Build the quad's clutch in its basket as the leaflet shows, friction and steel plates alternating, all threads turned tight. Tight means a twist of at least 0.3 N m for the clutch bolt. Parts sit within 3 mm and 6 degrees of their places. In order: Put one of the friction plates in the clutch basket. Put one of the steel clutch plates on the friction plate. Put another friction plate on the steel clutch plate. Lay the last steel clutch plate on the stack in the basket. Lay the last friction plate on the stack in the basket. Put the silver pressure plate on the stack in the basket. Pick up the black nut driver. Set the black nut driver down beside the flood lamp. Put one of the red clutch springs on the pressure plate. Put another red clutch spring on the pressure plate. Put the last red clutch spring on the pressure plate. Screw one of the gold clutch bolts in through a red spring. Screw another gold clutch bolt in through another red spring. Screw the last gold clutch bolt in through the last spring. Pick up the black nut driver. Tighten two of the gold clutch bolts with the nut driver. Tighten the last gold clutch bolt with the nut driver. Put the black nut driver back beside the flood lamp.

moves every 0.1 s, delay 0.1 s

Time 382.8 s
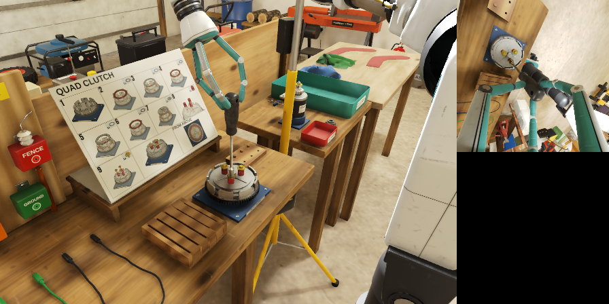C533 R500578420542583464563445446037t500475700i522512699m479512699e558518459

Rt500502500i499500500
Rt500506500i495498500m504498500
hold
Rt500506500i496498500m504498500
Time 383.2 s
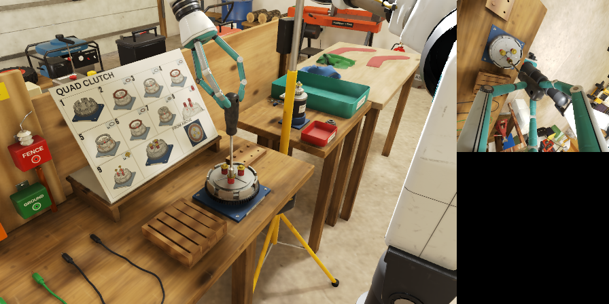C533 R500578420543583464563444446031t500479700i519511699m481511699e558518459

Ri496497500m504498500
Rt500508497i490494497m509494497
Rt500519493i476486490m524486490
Rt500526489i467482484m533481484
Rt500522492i470483486m531483486
Rt500520493i470484486
